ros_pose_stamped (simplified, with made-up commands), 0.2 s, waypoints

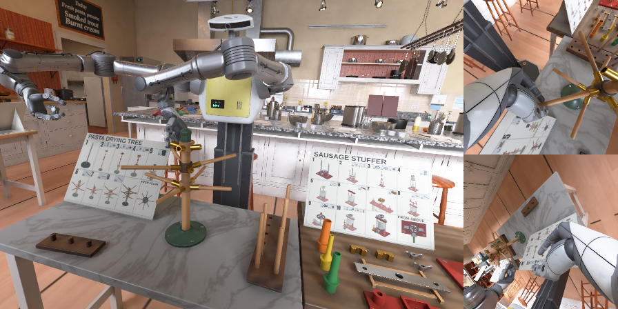R 485 -552 379, -23 97 -3, 32 4 -95, 13, tips 15 30 134, 17 71 136, 7 47 80, -11 43 71. L 429 -133 268, 57 -3 -82, 68 -55 49, 5, tips 16 -36 134, 18 -65 136, 7 -49 68, -11 -46 60. Base. Camera 1145 251 471, -94 -20 -27, -22 97 6
right_pose: {position: {x: 0.4851, y: -0.5517, z: 0.3792}, orientation: {x: -0.691, y: -0.199, z: -0.033, w: 0.694}}
right_gripper: {position: 0.0132}
right_thumb: {thumb_x: 0.0151, thumb_y: 0.0296, thumb_z: 0.1338}
right_index: {index_x: 0.0168, index_y: 0.0710, index_z: 0.1356}
right_middle: {middle_x: 0.0071, middle_y: 0.0470, middle_z: 0.0800}
right_ring: {ring_x: -0.0107, ring_y: 0.0433, ring_z: 0.0710}
left_pose: {position: {x: 0.4291, y: -0.1329, z: 0.2682}, orientation: {x: 0.843, y: 0.447, z: 0.255, w: 0.153}}
left_gripper: {position: 0.0047}
left_thumb: {thumb_x: 0.0162, thumb_y: -0.0361, thumb_z: 0.1341}
left_index: {index_x: 0.0175, index_y: -0.0653, index_z: 0.1356}
left_middle: {middle_x: 0.0071, middle_y: -0.0487, middle_z: 0.0680}
left_ring: {ring_x: -0.0108, ring_y: -0.0462, ring_z: 0.0599}
base: {forward: 0.0000, left: 0.0000, turn_left: 0.000}

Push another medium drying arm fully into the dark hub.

right_pose: {position: {x: 0.4851, y: -0.5518, z: 0.3791}, orientation: {x: -0.691, y: -0.199, z: -0.033, w: 0.694}}
right_gripper: {position: 0.0130}
right_thumb: {thumb_x: 0.0153, thumb_y: 0.0296, thumb_z: 0.1338}
right_index: {index_x: 0.0168, index_y: 0.0704, index_z: 0.1356}
right_middle: {middle_x: 0.0070, middle_y: 0.0471, middle_z: 0.0802}
right_ring: {ring_x: -0.0107, ring_y: 0.0431, ring_z: 0.0708}
left_pose: {position: {x: 0.4209, y: -0.1363, z: 0.2748}, orientation: {x: 0.842, y: 0.450, z: 0.254, w: 0.154}}
left_gripper: {position: 0.0141}
left_thumb: {thumb_x: 0.0154, thumb_y: -0.0297, thumb_z: 0.1341}
left_index: {index_x: 0.0168, index_y: -0.0718, index_z: 0.1357}
left_middle: {middle_x: 0.0071, middle_y: -0.0471, middle_z: 0.0747}
left_ring: {ring_x: -0.0108, ring_y: -0.0451, ring_z: 0.0661}
base: {forward: -0.0001, left: 0.0000, turn_left: 0.000}
